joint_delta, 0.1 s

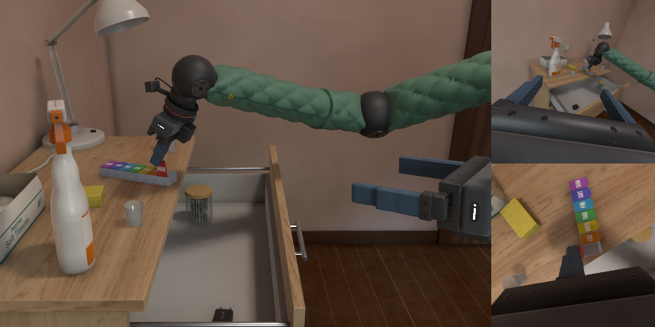R joints 56 33 -44 83 -145 91 49, 991 -324 265, 44 -17 -88, -36 -93 0, 0. L joints 27 65 -35 141 19 -29 -133, 640 178 425, 77 -63 -10, -64 -77 -4, 110. Torso joints 592. Camera 801 693 637, 0 -94 -35, -100 0 0

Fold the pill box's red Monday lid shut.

R490517505510507493495500 L500500500500500500500500
